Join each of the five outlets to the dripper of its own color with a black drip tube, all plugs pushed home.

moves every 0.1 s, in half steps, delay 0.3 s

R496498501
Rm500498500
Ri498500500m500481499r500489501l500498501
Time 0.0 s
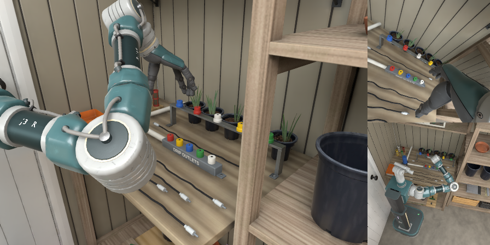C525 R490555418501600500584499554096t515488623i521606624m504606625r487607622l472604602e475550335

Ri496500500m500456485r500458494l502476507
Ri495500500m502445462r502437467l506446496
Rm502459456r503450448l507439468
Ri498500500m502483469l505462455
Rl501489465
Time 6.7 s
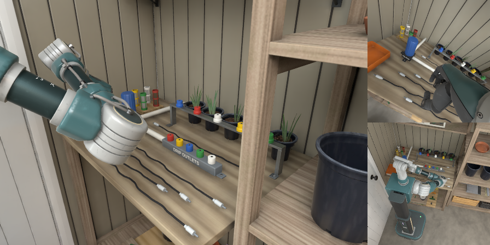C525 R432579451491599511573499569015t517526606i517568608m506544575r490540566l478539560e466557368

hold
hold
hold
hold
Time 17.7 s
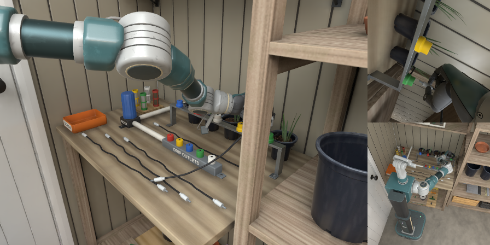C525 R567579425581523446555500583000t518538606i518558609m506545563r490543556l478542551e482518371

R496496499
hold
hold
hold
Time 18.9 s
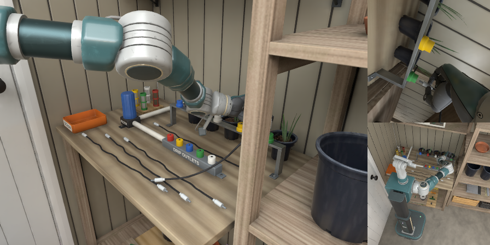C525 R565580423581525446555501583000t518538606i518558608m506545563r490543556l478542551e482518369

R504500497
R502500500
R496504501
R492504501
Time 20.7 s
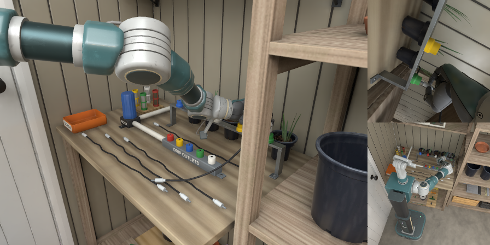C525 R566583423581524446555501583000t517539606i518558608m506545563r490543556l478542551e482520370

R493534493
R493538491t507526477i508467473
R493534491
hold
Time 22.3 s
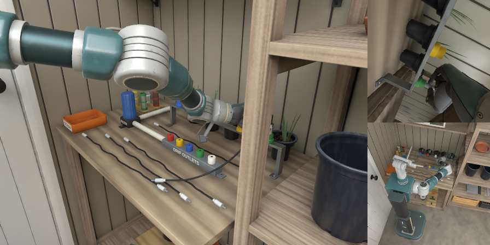C525 R566586424580525446555501583000t512538605i518561609m506545563r490543556l478542551e481523371

R418468519521494529500t503483503i498514499m500498507r500498506l501498505e513454453
R405484499524490537500t502484504i498516507m500499507r500499504l501499504e513458427
R398498484525488543500t499483511i498517515m500500506r500500503e509466416
R397506478523486543500t499484515i499514516r500500502l501499503e503478415
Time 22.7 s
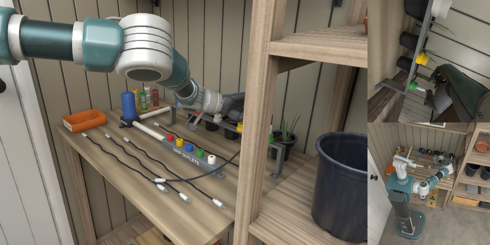C525 R556581429579535449554501584013t513529605i517569608m506544566r490541558l478541552e482518369

R399510476523484543500t502487514i500507509r500500502e498482409
R401518473521484545500i500502503m500500501r500500502l501499503e493492416
R400520471520484548500r500500502l500500502e489496415
R402518471520484548500t500498500i500501500r500500502e486492421
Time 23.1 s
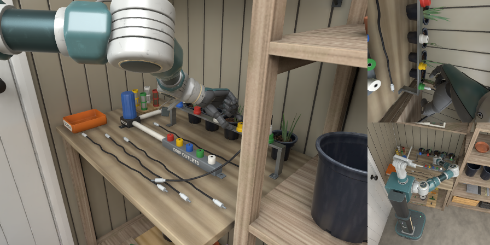C525 R536582427569564465546500589045t514508620i515591624m506544573r490540562l479539557e484511353

R400526471517484546500t499498500r500500502e484496428
R402524471515484546500
R400530471514484548500
R402538471514484548500
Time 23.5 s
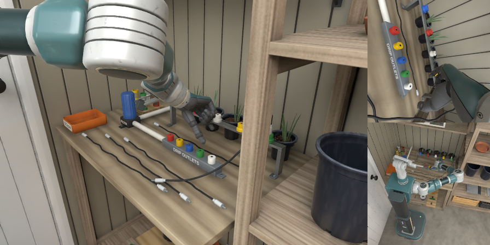C525 R515587422547586483535500594050t516503625i515592625m506543574r490540565l479539559e482509335

R409558474511484545500
R422574478508486539500e496510490
R451570487504492526500
R479554495
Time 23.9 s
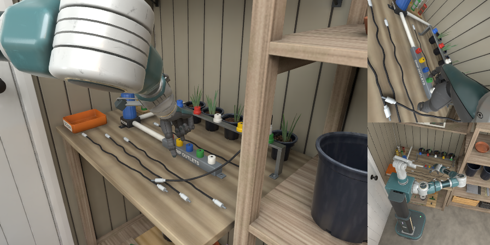C525 R494594417518598496524500597052t515501625i515592625m506543574r490540566l479539559e478509323

R492532499
R496512501
hold
hold
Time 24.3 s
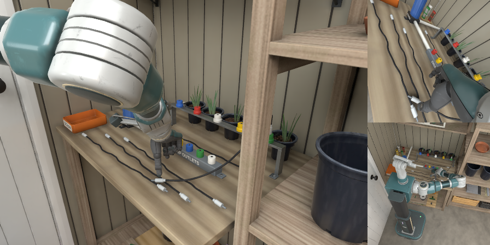C525 R485607415503600499519500598052t515501625i515592625m506543574r490540566l479539559e478513324

R498500500
hold
hold
R498502500
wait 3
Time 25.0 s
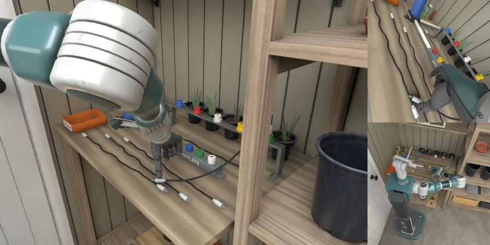C525 R485608415504600499519500598052t515501625i515592625m506543574r490540566l479539559e478514324

R498502498501498504500
R500506498502496512500e503492506
R502510500503496518500
R500510500503498516500e507490517
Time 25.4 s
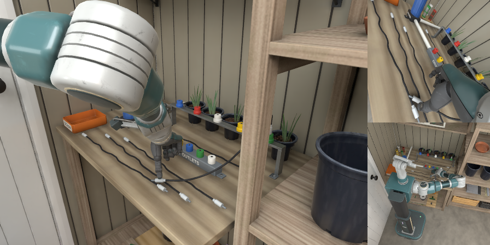C525 R485608415503600499519500598052t515501625i515592625m506543574r490540566l479539559e478514324

R500510502504498510500e504498512
R498510500501500506500e501508504
R498510500501500504500e501510504
R494510501e500512502
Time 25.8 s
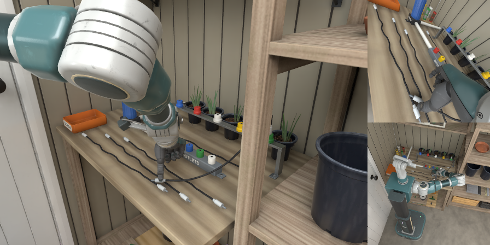C525 R486610415493600501516500599052t515501625i515592625m506543574r490540566l479539559e479512327

R494512501e497518496
R494510501e497516496
R496498501t500501500
hold
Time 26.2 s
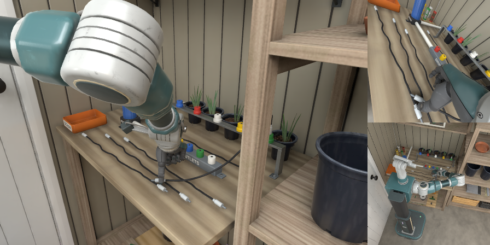C525 R486613415490600501516500599052t515501625i515592625m506543574r490540566l479539559e480513328

hold
hold
hold
hold
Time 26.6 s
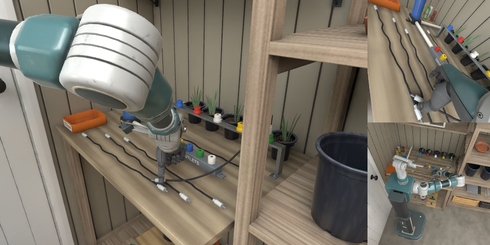C525 R486613415490600501516500599052t515501625i515592625m506543574r490540566l479539559e479515327

R496500501i500499500
R495506507t500503498i500494493
R496510513t500508493i500488485
R495512519t501512485i501488483e502518514
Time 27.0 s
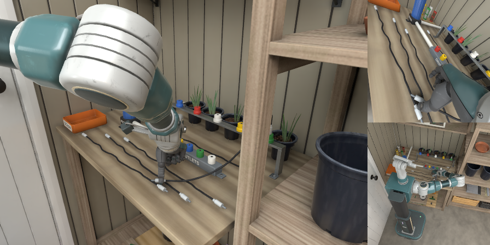C525 R486613415491600501516500599051t515502625i515592625m506543574r490540566l479539559e479515327

R498506523t501511484i502490489e502518514
R500502524t501510489i502490496
R500500526t501512495i501495499
R499500522t500508499i500495500
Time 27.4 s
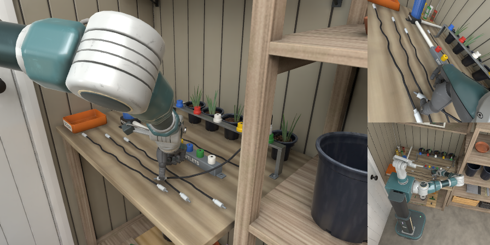C525 R486615418490600501516500599033t516512614i516578609m506543574r490540566l479539559e480517329

R498498514t500503499i500496500
R497496507500500502500
R496494501
R497494494503500504500t501503500
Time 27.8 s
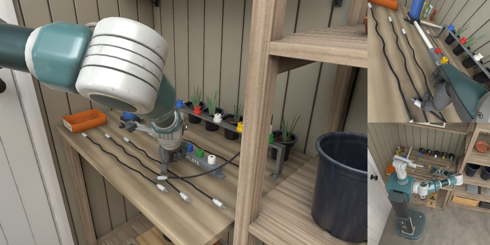C525 R487616422490600501516500599018t517524607i517570607m506543574r490540566l479539559e481518333

R497494492501500506500t501504499i501495498m500500499r500500499
R496496488502500510500t500500501i500500501m500500501r500500501
R496494488502500510500t500502499i500497499m500501500r500500499
R496496485502500512500t500500501i500503501m500500501r500500501
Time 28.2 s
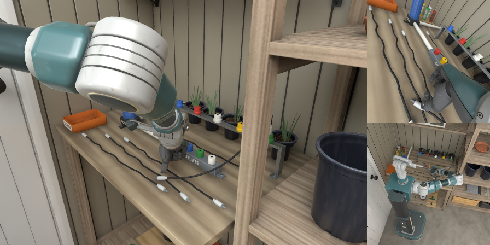C525 R487615422488599502516500599016t517525606i517567607m506543574r490540566l479539559e481518333

R496496486502500514500i500502500
R496500485503500516500
R497502484502500514500
R496504485502500514500
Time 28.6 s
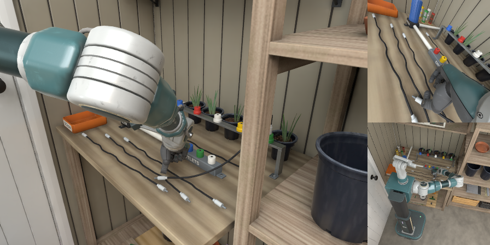C525 R487614419480598503516500599013t517527606i518566607m506544574r490540566l479539559e479520329

R497506484502500512500
R498504488502500510500
R499504492501500508500
R497502496501500506500
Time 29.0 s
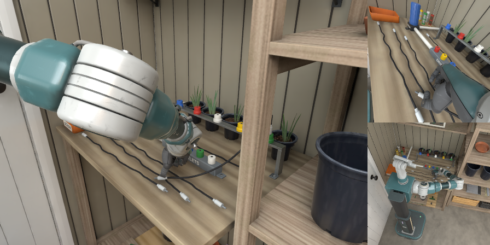C525 R486615416470595505516500599014t517526607i517568608m506543575r490540567l479539559e477524326

R495502497
R496500499
hold
hold
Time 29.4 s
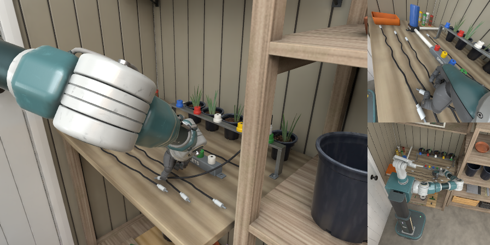C525 R486616414465594505516500599014t517526607i517568608m506543575r490540567l479539559e476527325

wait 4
R497480507497502484500t499494500i499505500
R496464515493502469500t498489501i498511501e515440508
R497458517494502462500t497485508i498515508e519426515
R496474513496502472500t498485514i498517517e513452516
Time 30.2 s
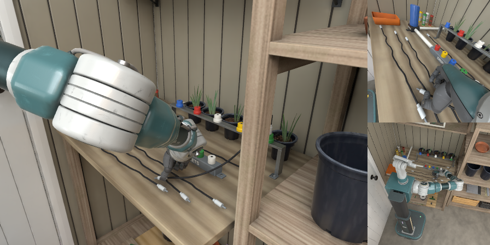C525 R486616414465594505516500599014t517526607i517568608m506543575r490540567l479539559e476527324

R495490509497502482500t499486515i499514515e503486504
Rt502491509
R496500501499500496500t502497504
Rt501499501
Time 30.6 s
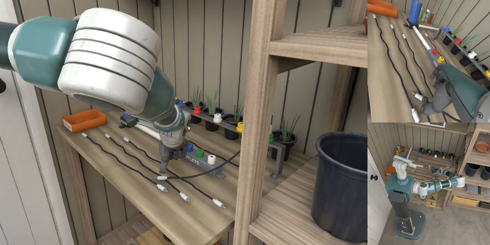C525 R487609417486599503517500598038t515511615i515585618m506543575r490540567l479539559e479515327

Rt500499500
Rt499499500
Rt499499500
R496500501500502498500
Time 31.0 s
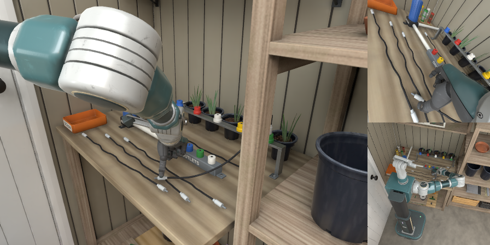C525 R487609417490599502518500598050t516503625i515592625m506543575r490540567l479539559e479515326

R498504502499506494500
R499508504499510492500
R497510505499508494500
R496510503499506496500
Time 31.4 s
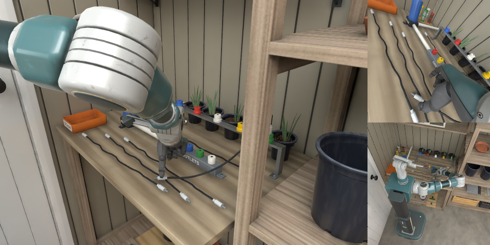C525 R487609417490600502518500598051t515502624i515592625m506543575r490540567l479539559e479515326

R498510500499504496500
R498510500
R496510501
R496510503
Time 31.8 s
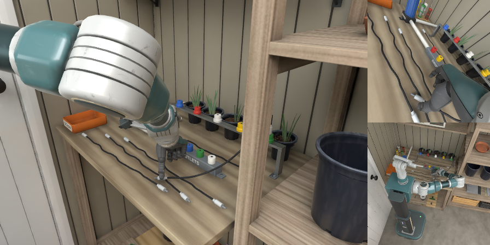C525 R487612418494600501523500597052t515501624i515592625m506543575r490540567l479539559e479518326

R496512501
R496510501
hold
R498500500
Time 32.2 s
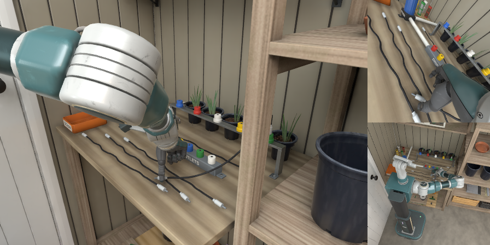C525 R487614418495600501524500597052t515501624i515592625m506543575r490540567l479539559e478520327

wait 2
R496498503t500502499i500496497
R497498507t500507494i500491489
R499498508t500511487i501487483
R500500510t501511484i502490486
